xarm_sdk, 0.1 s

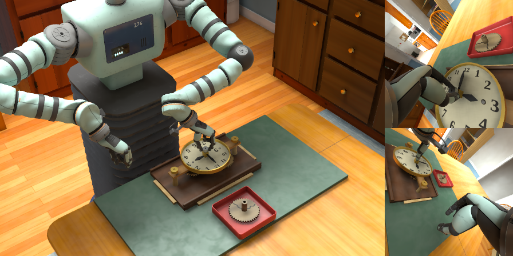R 373 -221 187, 0 1 -100, 87 50 0, 15, tips 13 20 105, 12 58 106, 5 36 62. L 415 68 123, 0 1 -100, -59 -81 -1, 7, tips 15 -25 104, 13 -52 105, 6 -37 53. Base. Camera 1453 -682 1264, -64 43 -63, 58 81 -3
right.set_servo_cartesian([373.4, -221.1, 187.2, 179.8, -0.4, 120.0])
right.set_gripper_position(156)
right.move_thumb(12.6, 20.0, 104.8)
right.move_index(12.4, 58.3, 105.6)
right.move_middle(5.2, 36.5, 62.0)
left.set_servo_cartesian([415.0, 68.4, 123.3, -179.6, 0.3, -36.3])
left.set_gripper_position(70)
left.move_thumb(15.2, -25.4, 103.9)
left.move_index(13.4, -51.9, 104.9)
left.move_middle(5.8, -37.4, 53.2)
base.move(0.0, 0.0, 0.0)

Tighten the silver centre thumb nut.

right.set_servo_cartesian([373.5, -221.6, 187.0, 179.8, -0.3, 120.1])
right.set_gripper_position(157)
right.move_thumb(12.6, 20.1, 104.8)
right.move_index(12.3, 58.0, 105.6)
right.move_middle(5.1, 36.6, 62.2)
left.set_servo_cartesian([415.5, 67.9, 124.2, -179.6, 0.2, -36.3])
left.set_gripper_position(0)
left.move_thumb(12.1, -40.3, 99.9)
left.move_index(15.9, -37.3, 99.4)
left.move_middle(5.8, -37.0, 53.9)
base.move(0.1, 0.0, 0.0)
